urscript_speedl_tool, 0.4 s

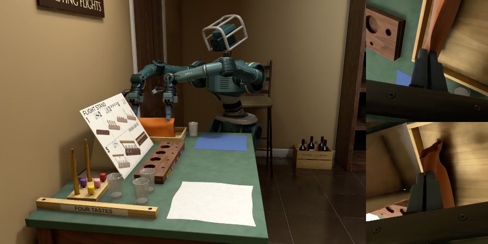R -265 367 1571, -7 91 -41, 17 42 89, 2. L -85 367 1539, -7 91 -40, 15 41 90, 2. Base. Camera 488, -1 25 97, 100 3 0

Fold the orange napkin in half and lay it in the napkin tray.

speedl(in_tool([0.001, 0.066, 0.008, 0.00, 0.00, 0.00]), a=5) # right
rq_move(253) # right
speedl(in_tool([-0.001, 0.068, 0.011, 0.00, 0.00, 0.00]), a=5) # left
rq_move(254) # left
set_base([0.000, 0.000, 0.000])
